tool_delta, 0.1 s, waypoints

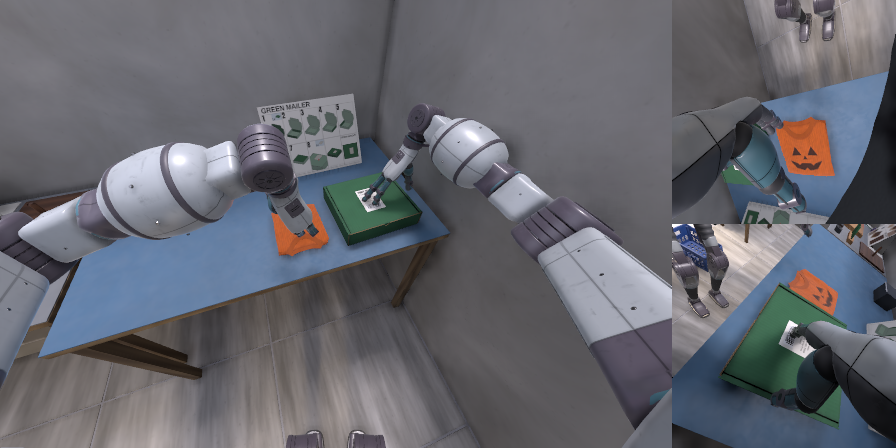R 237 561 631, 30 95 7, -91 30 -29, 119, tips 21 23 153, 36 162 134, 6 190 126. L -132 445 416, -31 64 70, -60 -71 38, 119, tips 21 13 152, 30 -130 153, 6 -130 155. Base. Head 0 50. Camera 1456, 0 77 64, 100 0 0

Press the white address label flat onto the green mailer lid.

R480496487502499500500t500499500i500501500m500502497 L500500500500501500500t500500501i500501500m500501500 B500500500 E501500
